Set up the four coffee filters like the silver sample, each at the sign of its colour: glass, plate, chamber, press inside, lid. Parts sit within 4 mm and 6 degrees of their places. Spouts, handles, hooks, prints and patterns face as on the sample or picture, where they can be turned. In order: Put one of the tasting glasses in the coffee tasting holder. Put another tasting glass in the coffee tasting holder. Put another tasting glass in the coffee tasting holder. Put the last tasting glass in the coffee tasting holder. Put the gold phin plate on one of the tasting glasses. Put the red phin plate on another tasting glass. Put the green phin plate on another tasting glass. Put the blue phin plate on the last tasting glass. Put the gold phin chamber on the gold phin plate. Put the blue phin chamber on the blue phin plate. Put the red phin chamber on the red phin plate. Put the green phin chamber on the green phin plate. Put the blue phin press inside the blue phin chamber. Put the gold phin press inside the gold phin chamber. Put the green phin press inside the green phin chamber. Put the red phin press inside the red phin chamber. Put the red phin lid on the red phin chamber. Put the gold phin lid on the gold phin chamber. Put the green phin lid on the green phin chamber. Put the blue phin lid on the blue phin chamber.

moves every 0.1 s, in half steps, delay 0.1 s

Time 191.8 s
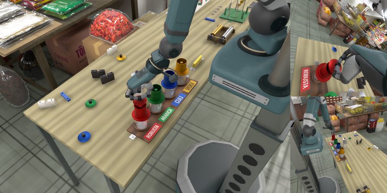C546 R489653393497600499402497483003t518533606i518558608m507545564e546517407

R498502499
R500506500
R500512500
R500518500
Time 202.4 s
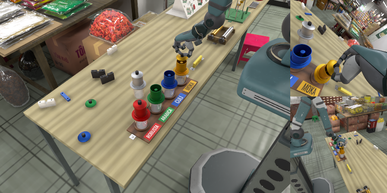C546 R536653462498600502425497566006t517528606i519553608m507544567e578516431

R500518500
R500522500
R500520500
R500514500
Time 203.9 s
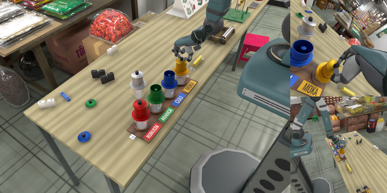C546 R536658462498600502425497566015t516523607i518560608m507544568e574520434

Rt500500499m499499505
Rt501504499m499499505
hold
Ri500501501m500500502
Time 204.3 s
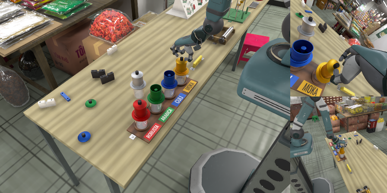C546 R536658462498600502425497566019t517523606i517570607m506543573e574520434

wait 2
R500496500
R500490500
R500480500
R498470499
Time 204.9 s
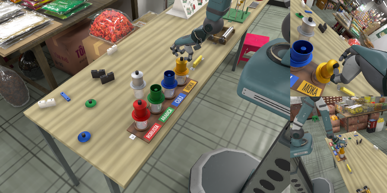C546 R536657462498600502425497566018t517523606i517571608m506543574e576518433

R489464495500496500500
R472464491500492500500
R443472484500486500500
R417482476500482500500
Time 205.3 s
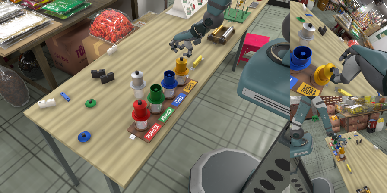C546 R533650461498600502422497563018t517523606i517571608m506543574e579514427

R398490468500478500500
R393496465500478500500
R392500464500480500500
R392504464499482502500
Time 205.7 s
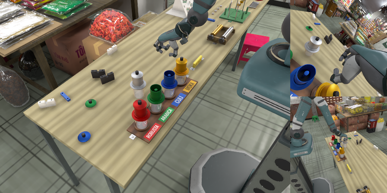C546 R513648455498600502414497550018t517523606i517571608m506543574e571517424

R391506466499482502500
R392510464500484500500
R393512465499484502500
R393514465501486503500
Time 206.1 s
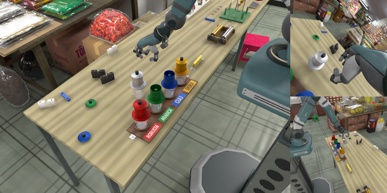C546 R491650448498600501408498539018t517523606i517571608m506543574e561524421

R395518466501486503500
R397522467500488500500
R397526467500488500500
R398528466501488503500
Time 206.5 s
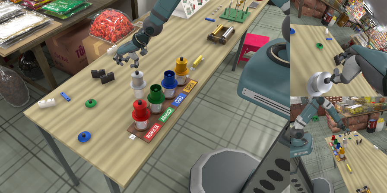C546 R469654442498600501405498530018t517523606i517571608m506543574e550534419

R400534467501490503500
R401538468499492502500
R403546472499492502500
R408554472501492503500
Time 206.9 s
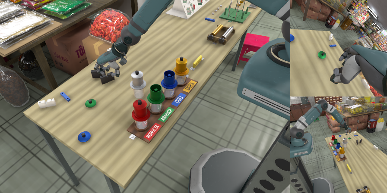C546 R449661435498600500403498524018t517523606i517571608m506543574e539550417

R414564474501492503500
R423574478501494503500
R440582482501496503500
R457584488
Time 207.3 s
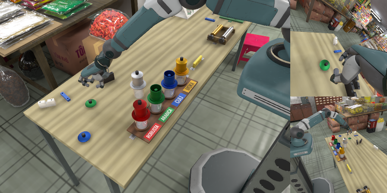C546 R432675430498600501402498519018t517523606i517571608m506543574e531573415

R477570494501498503500
R491550499
R497526501
hold
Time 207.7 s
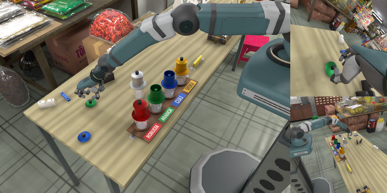C546 R427687429497600501402497517018t517523606i517571608m506543574e530587414

R499502502500500500500
hold
hold
R502512501t500505500i500495500
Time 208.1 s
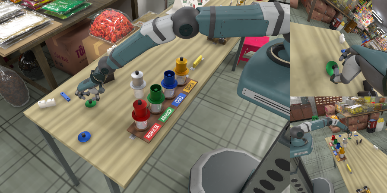C546 R427688429497600501402497517018t517523606i517571608m506543574e530588414

R503522499
R503524499i500495500
R502514501i501495500
R502506501t500501500i501495500
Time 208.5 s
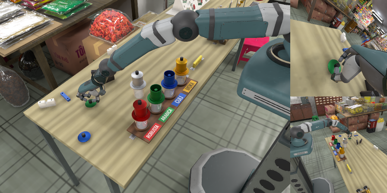C546 R427692429497600501402497517011t517528606i517566608m506543574e531591414

Rt500501500i501494499
Rt500503500i500494499
Rt500504500i500495500
Rt500504500i500495500
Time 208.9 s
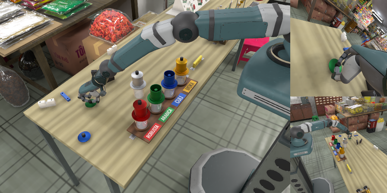C546 R428692429497600501402497517006t517530606i518559608m506543574e531592414

Rt501500500i500499500
Rt501501499i501498498m500500499
R500500500t501502498i501497497m500500497
R501496498
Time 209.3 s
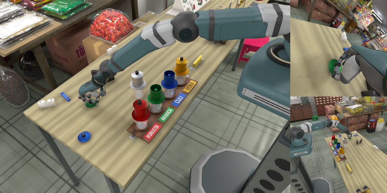C546 R428692429497600501402497517004t518531606i519558608m506543573e531591414

R511476498t500503499i500496499m500500497
R525452495m500500497
R550432493m500500497
R577428489m500500497
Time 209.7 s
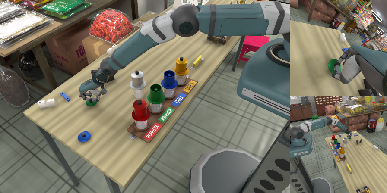C546 R431686428497600501402497517003t518533606i518558608m506543569e531577414

R594428486
R598430483m500500497
R600432483
R600436483499502497500
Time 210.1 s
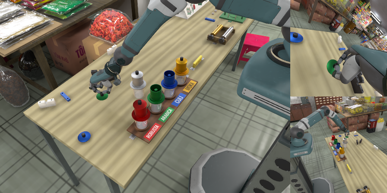C546 R449671425496600501402496517002t518533607i518557608m506543566e538550413

R602440484m500501499
R602442484
R605444483
R606448482
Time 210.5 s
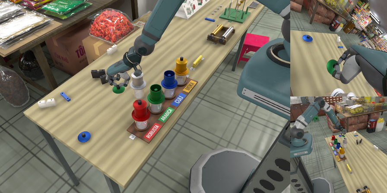C546 R470659422496600501402496518002t518533607i518557608m506544565e550531411

R609452481
R609458481
R605474483
R597492485
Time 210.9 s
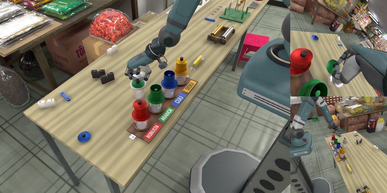C546 R492649418496600501402496518002t518533607i518557608m506544565e564518409

R569514491
R538528494
R513524499
R503510499
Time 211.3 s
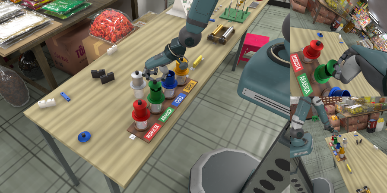C546 R505653416497600501402497518002t518533607i518557608m506544565e564518409

hold
hold
R500502500
R500506500
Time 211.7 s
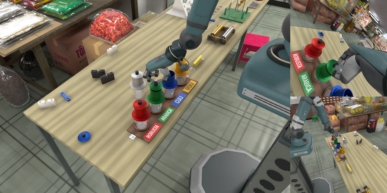C546 R505653416497600501402497518002t518533607i518557608m506544565e564518409

R502510501
R502510501
R500510500
R500508500
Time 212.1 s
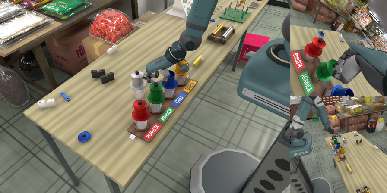C546 R505655416497600501402497518002t518533607i518557608m506544565e562519409

Rt499501498i501496497
hold
hold
hold
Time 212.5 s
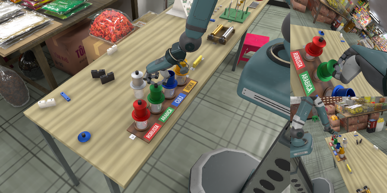C546 R505656416497600501402497518003t518533606i519557608m506544565e562520409

R500500500t499501499i500497498
R500500500499502502500t500501500i500499500
Rt500499500i500501500
R500500500500500500500t501496500i500503500
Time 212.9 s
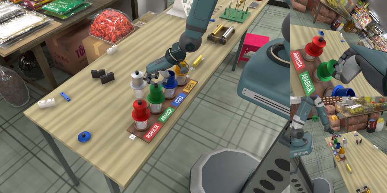C546 R505656416497600500402497519003t517533606i518557608m506544565e562520409

R500496500t500495500i499506500
R500492500t499492500i498512500m500499504
R500480500t499493501m500500506
R500470500t499496500i499507500m500499507
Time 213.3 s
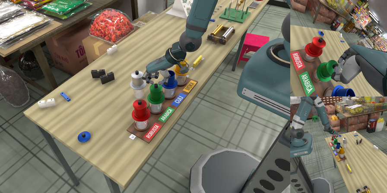C546 R505655416497600501402497519014t517526606i517566608m506544567e564519409

R489468498m500500505
R474474495500498500500m500500504
R446494491500496500500
R421514486500494500500
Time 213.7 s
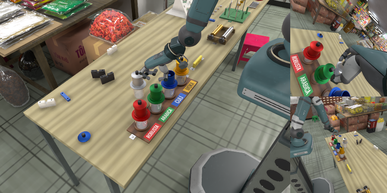C546 R501649415497600500402497518018t517523606i517570608m506544573e566517408

R405530480500492500500
R401536475500490500500
R403540469500490500500
R404542467500492500500
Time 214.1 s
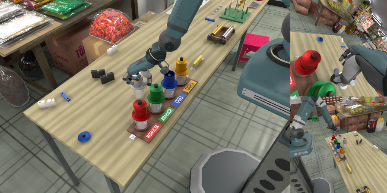C546 R482655411497600500401497512018t517523606i517570608m506544574e553527406

R406544464499492502500
R407546462501492503500
R408548458501490503500
R410548455499490502500
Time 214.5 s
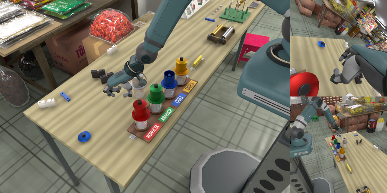C546 R463664404498600500400498506018t517523606i517570608m506544574e542542403

R413548450499492502500
R416550449499492502500
R418552446501490503500
R420552444501490503500
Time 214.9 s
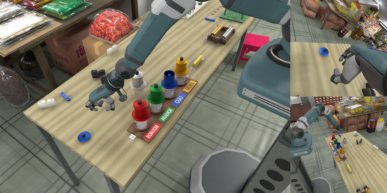C546 R445675394498600500400498500018t517523606i517570608m506544574e534559398

R425552443499492502500
R433548448499492502500
R452540461
R472532474501496503500
